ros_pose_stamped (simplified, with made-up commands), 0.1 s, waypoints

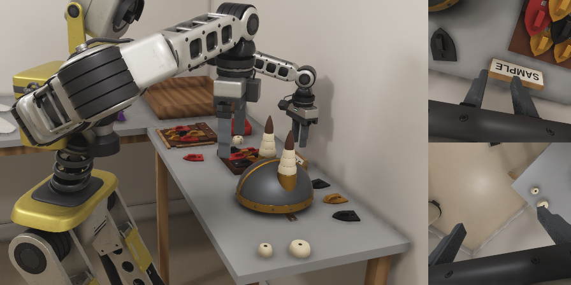R 379 -140 334, 0 0 -100, 0 100 0, 110. L 455 508 98, -1 0 -100, -61 79 0, 36. Base. Camera 553 -944 651, -23 90 -37, 97 26 2
right_pose: {position: {x: 0.3787, y: -0.1398, z: 0.3343}, orientation: {x: 0.000, y: 1.000, z: 0.000, w: 0.000}}
right_gripper: {position: 0.1100}
left_pose: {position: {x: 0.4550, y: 0.5079, z: 0.0979}, orientation: {x: 0.324, y: -0.946, z: 0.000, w: 0.006}}
left_gripper: {position: 0.0358}
base: {forward: 0.0000, left: 0.0000, turn_left: 0.000}

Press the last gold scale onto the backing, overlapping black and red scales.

right_pose: {position: {x: 0.3786, y: -0.1402, z: 0.3341}, orientation: {x: 0.000, y: 1.000, z: 0.000, w: 0.000}}
left_pose: {position: {x: 0.5007, y: 0.4410, z: 0.1034}, orientation: {x: 0.295, y: -0.955, z: 0.000, w: 0.009}}
